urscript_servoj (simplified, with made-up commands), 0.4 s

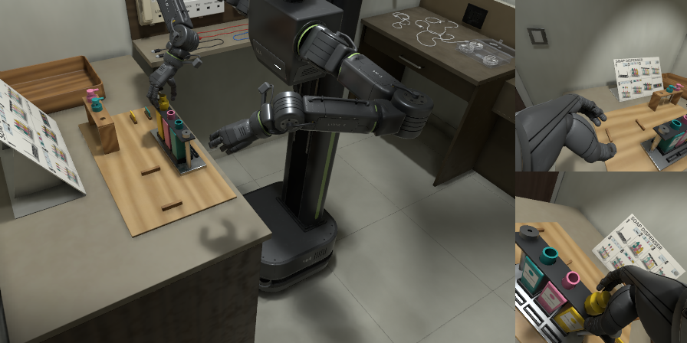R joints 119 31 -129 128 54 -58 101, 459 -77 968, -1 -1 -100, 99 16 -1, 45, tips 13 10 105, 20 68 105, 5 67 105, -8 35 52, -18 33 48. L joints 123 97 -118 122 105 -45 34, 441 296 1060, 0 -65 -76, -100 -1 0, 36, tips 12 -15 104, 20 -63 106, 5 -63 106, -9 -34 56, -18 -33 50. Torso joints 718. Base. Camera 818 1045 1698, -41 -63 -66, -86 51 4
right: servoj([2.0843, 0.5485, -2.2452, 2.2384, 0.9469, -1.0070, 1.7617])
right: rq_move(114)
right: set_thumb([0.013, 0.010, 0.105])
right: set_index([0.020, 0.068, 0.105])
right: set_middle([0.005, 0.067, 0.105])
right: set_ring([-0.008, 0.035, 0.052])
right: set_little([-0.018, 0.033, 0.048])
left: servoj([2.1390, 1.6971, -2.0648, 2.1291, 1.8401, -0.7834, 0.5980])
left: rq_move(142)
left: set_thumb([0.012, -0.015, 0.104])
left: set_index([0.020, -0.063, 0.106])
left: set_middle([0.005, -0.063, 0.106])
left: set_ring([-0.009, -0.034, 0.056])
left: set_little([-0.018, -0.033, 0.050])
set_torso([0.718])
set_base([0.000, 0.000, 0.0000])

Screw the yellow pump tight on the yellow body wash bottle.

right: servoj([2.0157, 0.7584, -2.2092, 2.1442, 1.2086, -0.5850, 0.7463])
right: rq_move(113)
right: set_index([0.020, 0.069, 0.105])
right: set_middle([0.005, 0.068, 0.105])
right: set_ring([-0.008, 0.034, 0.055])
right: set_little([-0.018, 0.033, 0.049])
left: servoj([2.1394, 1.6969, -2.0646, 2.1279, 1.8408, -0.7845, 0.5973])
left: set_thumb([0.013, -0.014, 0.105])
left: set_middle([0.005, -0.064, 0.105])
set_base([0.000, 0.000, -0.0003])
